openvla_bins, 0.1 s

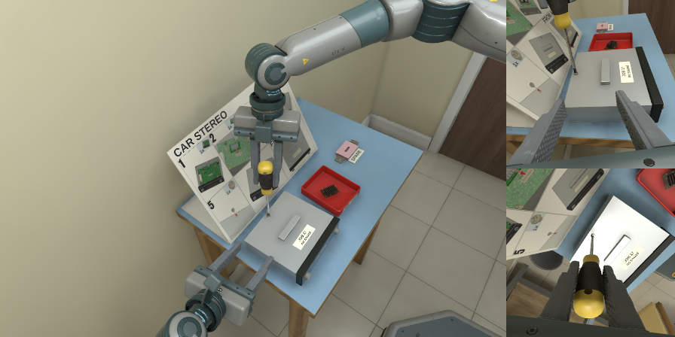R 30 23 777, 1 81 59, 97 12 -19, 32. L -1 196 770, 45 -32 83, 88 33 -35, 70. Base. Camera 815, -7 -64 -77

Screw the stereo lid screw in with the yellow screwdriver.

127 126 125 127 117 114 0 128 128 128 128 128 128 140 128 128 128
